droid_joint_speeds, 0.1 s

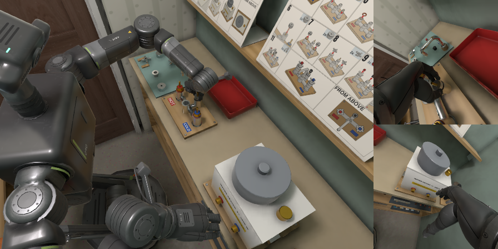R joints 87 82 -58 138 -102 86 -125, 363 -294 236, 0 0 -100, 100 0 0, 96, tips 15 -12 123, 21 106 124, 4 106 125, -13 107 122, -28 104 102. L joints 98 32 -104 90 78 -112 154, 495 249 93, 0 0 -100, 15 -99 0, 22, tips 16 -28 124, 24 -64 125, 6 -65 125, -10 -40 64, -21 -39 57. Torso joints 257. Base. Camera 347 -406 834, 8 56 -82, 99 -17 -2

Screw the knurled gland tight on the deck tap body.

[-0.01, 0.00, 0.00, 0.01, -0.01, -0.01, 0.00, 0.00, 0.000, 0.000, 0.000, 0.000, 0.000, 0.000, 0.000, 0.000, 0.000, 0.000, 0.000, 0.000, 0.000, 0.000, 0.000, 0.26, 0.38, -0.32, 0.85, -0.70, 0.70, -1.30, 0.92, 0.000, 0.000, 0.000, -0.001, 0.011, 0.004, 0.000, 0.000, 0.000, 0.000, 0.000, -0.019, 0.006, 0.000, -0.012, 0.003, 0.000, 0.000, 0.00]
